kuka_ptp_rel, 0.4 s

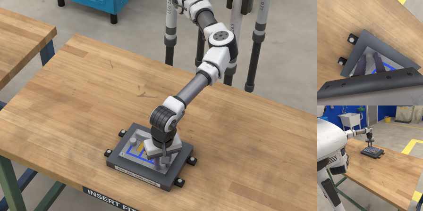R joints -58 99 102 63 76 84 -57, 817 299 58, 0 0 -100, 81 -58 0, 24. Torso joints 638. Base. Camera 1675 896 1452, -56 -40 -73, -59 81 1

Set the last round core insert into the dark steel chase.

PTP_REL {A1 0.06, A2 0.02, A3 0.01, A4 -0.07, A5 -0.01, A6 0.06, A7 0.02}
GRIP(76.5)
